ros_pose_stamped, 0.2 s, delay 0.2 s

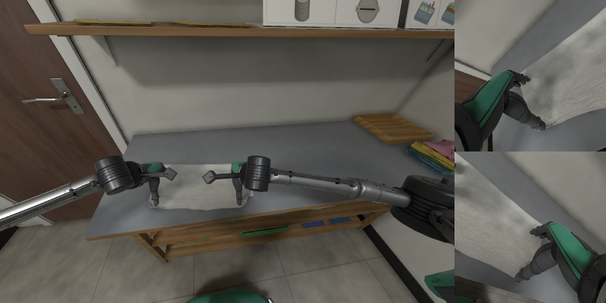R 446 -101 837, 0 0 -100, 100 -5 0, 96, tips 15 -13 123, 21 102 125, 4 107 125, -12 107 122, -28 104 102. L 482 158 836, 0 1 -100, -100 8 0, 96, tips 15 12 123, 21 -106 124, 4 -107 125, -13 -107 122, -28 -104 102. Base. Head -9 34. Camera 152 -13 1281, 72 -12 -68, -15 -99 2
right_pose: {position: {x: 0.4465, y: -0.1010, z: 0.8372}, orientation: {x: -0.725, y: -0.689, z: -0.002, w: 0.002}}
right_gripper: {position: 0.0960}
right_thumb: {thumb_x: 0.0149, thumb_y: -0.0125, thumb_z: 0.1229}
right_index: {index_x: 0.0211, index_y: 0.1021, index_z: 0.1254}
right_middle: {middle_x: 0.0041, middle_y: 0.1065, middle_z: 0.1251}
right_ring: {ring_x: -0.0124, ring_y: 0.1068, ring_z: 0.1216}
right_little: {little_x: -0.0281, little_y: 0.1043, little_z: 0.1023}
left_pose: {position: {x: 0.4817, y: 0.1580, z: 0.8356}, orientation: {x: -0.678, y: 0.735, z: 0.003, w: 0.005}}
left_gripper: {position: 0.0960}
left_thumb: {thumb_x: 0.0154, thumb_y: 0.0122, thumb_z: 0.1230}
left_index: {index_x: 0.0213, index_y: -0.1056, index_z: 0.1243}
left_middle: {middle_x: 0.0039, middle_y: -0.1068, middle_z: 0.1255}
left_ring: {ring_x: -0.0130, ring_y: -0.1068, ring_z: 0.1218}
left_little: {little_x: -0.0279, little_y: -0.1043, little_z: 0.1022}
base: {forward: 0.0000, left: 0.0000, turn_left: 0.000}
head: {pan: -0.151, tilt: 0.600}

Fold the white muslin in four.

right_pose: {position: {x: 0.4526, y: -0.0962, z: 0.8245}, orientation: {x: -0.733, y: -0.681, z: -0.001, w: 0.002}}
right_gripper: {position: 0.0956}
right_thumb: {thumb_x: 0.0150, thumb_y: -0.0125, thumb_z: 0.1229}
right_index: {index_x: 0.0212, index_y: 0.1061, index_z: 0.1238}
right_middle: {middle_x: 0.0042, middle_y: 0.1063, middle_z: 0.1249}
right_ring: {ring_x: -0.0124, ring_y: 0.1070, ring_z: 0.1215}
right_little: {little_x: -0.0284, little_y: 0.1041, little_z: 0.1024}
left_pose: {position: {x: 0.4886, y: 0.1573, z: 0.8236}, orientation: {x: -0.678, y: 0.735, z: 0.002, w: 0.006}}
left_thumb: {thumb_x: 0.0155, thumb_y: 0.0118, thumb_z: 0.1238}
left_index: {index_x: 0.0212, index_y: -0.1059, index_z: 0.1236}
left_middle: {middle_x: 0.0040, middle_y: -0.1064, middle_z: 0.1246}
left_ring: {ring_x: -0.0129, ring_y: -0.1068, ring_z: 0.1219}
left_little: {little_x: -0.0278, little_y: -0.1045, little_z: 0.1022}
base: {forward: 0.0000, left: -0.0001, turn_left: 0.000}
head: {pan: -0.154, tilt: 0.600}
